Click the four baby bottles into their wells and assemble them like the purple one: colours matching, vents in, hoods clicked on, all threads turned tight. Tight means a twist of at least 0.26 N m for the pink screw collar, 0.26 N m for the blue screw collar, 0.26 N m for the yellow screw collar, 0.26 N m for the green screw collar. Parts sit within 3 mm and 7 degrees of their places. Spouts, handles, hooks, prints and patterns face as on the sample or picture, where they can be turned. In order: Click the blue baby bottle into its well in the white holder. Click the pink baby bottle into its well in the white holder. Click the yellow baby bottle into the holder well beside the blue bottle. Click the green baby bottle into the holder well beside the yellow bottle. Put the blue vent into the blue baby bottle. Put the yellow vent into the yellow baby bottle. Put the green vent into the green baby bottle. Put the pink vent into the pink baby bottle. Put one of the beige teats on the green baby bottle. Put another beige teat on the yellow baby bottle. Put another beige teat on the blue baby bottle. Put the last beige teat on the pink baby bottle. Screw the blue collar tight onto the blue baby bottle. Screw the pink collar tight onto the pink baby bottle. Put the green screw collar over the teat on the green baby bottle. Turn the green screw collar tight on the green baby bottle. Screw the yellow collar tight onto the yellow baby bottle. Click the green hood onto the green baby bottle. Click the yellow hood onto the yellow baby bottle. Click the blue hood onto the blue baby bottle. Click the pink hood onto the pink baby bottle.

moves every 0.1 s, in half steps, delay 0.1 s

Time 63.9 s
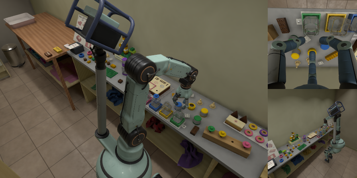C542 R569718443499600501475499597039t500473646i524514646m476514646e503614401

R588510433
R588510431
R588508431
R587508432
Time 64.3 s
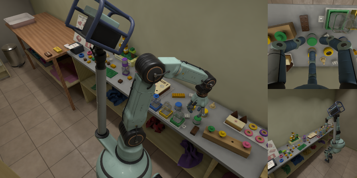C542 R587719428499600501475499597039t500473646i524514646m476514646e513617404

R588510433
R588510433
R586510434
R579516438
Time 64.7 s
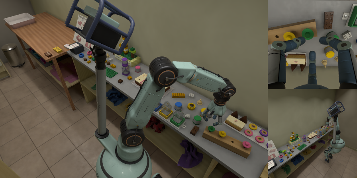C542 R606721413499600501475499597039t500473646i524514646m476514646e527621404

R568522448
R544528467
R521528484
R508516494
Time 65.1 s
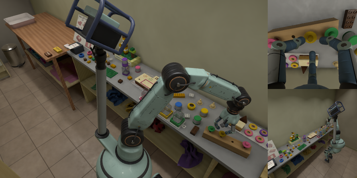C542 R619726403499600500475499597039t500473646i524514646m476514646e539628401

hold
R500500500
hold
R500502500t500505500i497498500m503498500
R500506500
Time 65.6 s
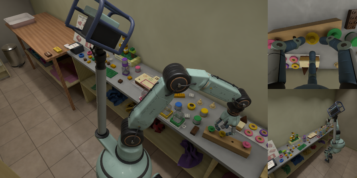C542 R619727403500600500475500597038t500473646i523514646m476514646e540628401

R500514500t500505500i497498500m503498500
R500520500t500505500i496498500m503498500
R498522499t500505500m503498500
R498518499t500505500i496498500m503498500
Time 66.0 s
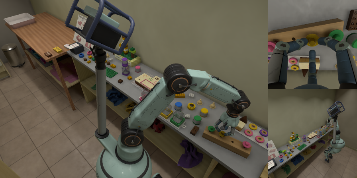C542 R619731403500600500475500597027t500480646i519511646m480511646e541629401

R500514500t500505500i496498500m503498500
R500510500t500505500m503498500
Rt500505500i496498500m504498500
R500502500t500499500i496498500
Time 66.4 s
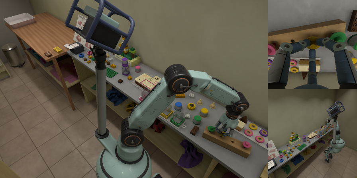C542 R619733403500600500475500597018t500486646i515509646m484509646e542630401

Ri496498500m500501500
Rt500504498i497498498m504498498
Rt500509497i493496496m508495496
R500500500t500511496i492495495m510494495
R500486500t500508497i493496496m509494496
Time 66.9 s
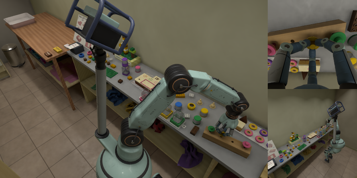C542 R619733403500600500475500597015t500487646i513508646m485509646e542630401

R502468501i492495495m509494495
R500444500m509493495
R499424502
R495416503t500508496i491495495
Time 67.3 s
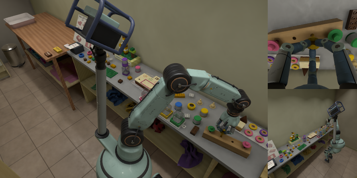C542 R619727403500600500475500597014t500488646i513508646m485509646e540628401

R487418510t500509496i490494495m511492494
R465432525t500509495
R444452541
R428470554
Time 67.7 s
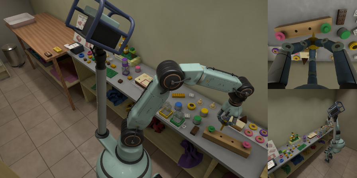C542 R616709405500600500475500597014t500488646i513508646m485509646e532623401

R420482560
R416488562
R416492562
R414492564
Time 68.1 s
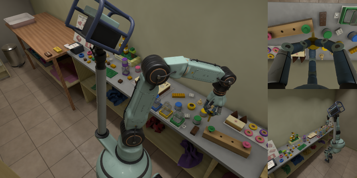C542 R599704418501600500475500597014t500488646i513508646m485509646e516618403

R414490564
R416490562
R416492562
R414492564t500509496m511491494
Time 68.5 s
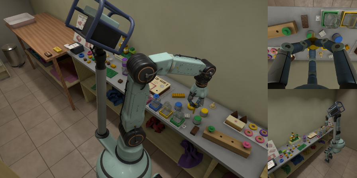C542 R580702432501600500475501597014t500488646i513508646m485509646e503614400

R416492562
R414490564
R417492563
R424500559
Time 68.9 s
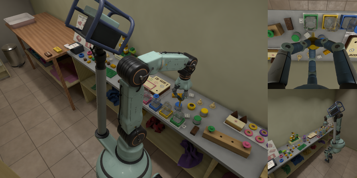C542 R561700446501600499475501597014t500487646i513508646m485508646e495613395

R434508549
R457516535
R479522519
R492516506
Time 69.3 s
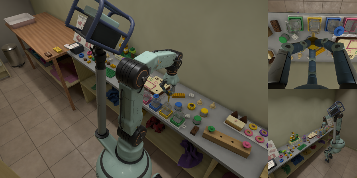C542 R547702457501600500474500597014t500487646i513508646m485508646e495613392

R497506503
hold
hold
R501516498
